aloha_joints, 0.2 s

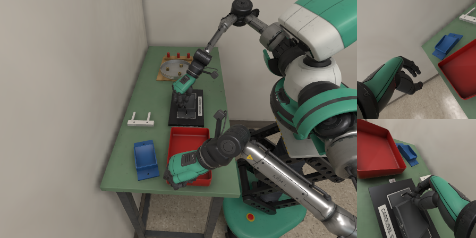R joints 127 54 -123 121 75 -38 37, 489 -94 72, 4 4 -100, 78 63 5, 0, tips 15 38 124, 24 53 125, 6 53 125, -10 43 56, -22 41 51. L joints 50 89 -25 125 77 -74 37, 464 332 169, 0 1 -100, -100 1 0, 21, tips 15 -29 124, 24 -65 125, 6 -64 125, -10 -40 66, -22 -39 60. Torso joints 211. Base. Camera 448 622 695, 6 -70 -71, -100 -7 -2
[0.880, 1.560, -0.431, 2.185, 1.349, -1.285, 0.639, 0.22, 0.015, -0.029, 0.124, 0.024, -0.065, 0.125, 0.006, -0.064, 0.125, -0.010, -0.040, 0.066, -0.022, -0.039, 0.060, 2.217, 0.940, -2.150, 2.120, 1.305, -0.659, 0.647, 0.00, 0.015, 0.038, 0.124, 0.024, 0.053, 0.125, 0.006, 0.053, 0.125, -0.010, 0.043, 0.056, -0.022, 0.041, 0.051, 0.211, 0.000, 0.000, 0.000]

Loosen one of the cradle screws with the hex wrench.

[0.880, 1.558, -0.431, 2.185, 1.347, -1.286, 0.639, 0.22, 0.015, -0.029, 0.124, 0.024, -0.064, 0.125, 0.006, -0.065, 0.125, -0.010, -0.040, 0.066, -0.022, -0.039, 0.060, 2.212, 0.940, -2.148, 2.112, 1.329, -0.645, 0.592, 0.00, 0.015, 0.054, 0.118, 0.022, 0.046, 0.123, 0.006, 0.045, 0.121, -0.010, 0.043, 0.056, -0.022, 0.041, 0.051, 0.211, 0.000, 0.000, 0.000]
